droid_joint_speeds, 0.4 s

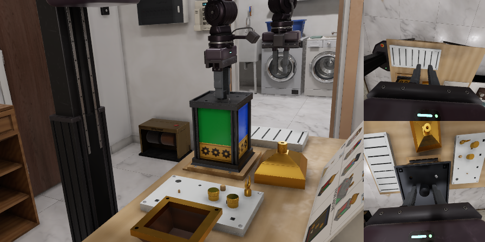R joints 84 7 -111 84 -67 -4 -12, 436 17 185, 0 0 -100, 0 -100 0, 40. L joints 96 39 -125 81 -59 9 43, 534 278 206, 0 0 -100, 100 0 0, 18. Torso joints 945. Base. Camera 758 -798 376, -47 83 -29, 88 47 -6

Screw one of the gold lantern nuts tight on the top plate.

[0.11, 0.10, 0.05, 0.15, -0.08, 0.06, -0.05, 0.64, 0.00, 0.00, 0.00, 0.00, 0.00, 0.00, 0.00, 0.84, 0.000, 0.000, 0.000, 0.000]
